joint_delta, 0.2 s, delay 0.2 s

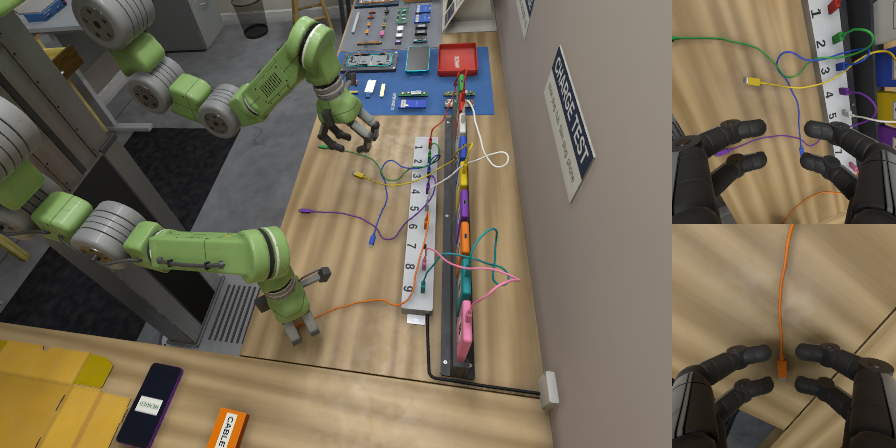R joints 6 -26 84 44 137 125 -174, 480 -236 30, 2 2 -100, 56 -83 0, 21, tips 18 -18 130, 18 18 131, -18 18 130, -18 -19 131. L joints -9 2 56 73 102 163 -84, 555 135 165, 22 2 -97, 93 -30 21, 34, tips 18 26 131, 18 -24 131, -18 -25 131, -18 25 131. Torso joints 680. Base. Camera 707 -532 756, -21 59 -78, 98 17 -14

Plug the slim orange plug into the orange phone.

R500501499499500500500501t500500500i500500500m500501500r500500500 L532429759190516517629501t500501500i500499501m500499501r500502501 B500500500
